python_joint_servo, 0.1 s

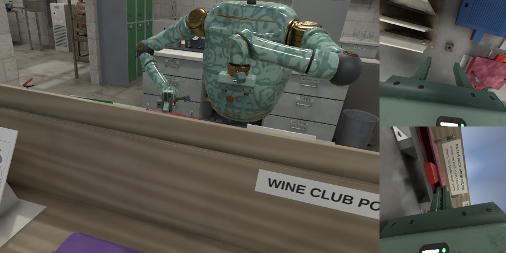R joints 38 61 -99 118 -73 -60 -123, 380 -154 82, 82 58 -1, 1 0 100, 3. L joints 85 42 -79 116 126 -121 -45, 414 163 192, 0 0 -100, 35 -94 0, 55. Torso joints 366. Base. Camera 1197 553 527, -74 -52 -42, -60 80 7
right.servo_j([0.670, 1.061, -1.721, 2.064, -1.275, -1.039, -2.141])
right.gripper.move(0.003)
left.servo_j([1.486, 0.729, -1.371, 2.027, 2.201, -2.104, -0.782])
left.gripper.move(0.055)
torso.move(0.366)
base.move(0.000, 0.000, 0.000)

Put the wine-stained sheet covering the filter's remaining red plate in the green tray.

right.servo_j([0.677, 1.080, -1.715, 2.102, -1.259, -1.029, -2.166])
right.gripper.move(0.000)
left.servo_j([1.486, 0.730, -1.371, 2.028, 2.201, -2.103, -0.782])
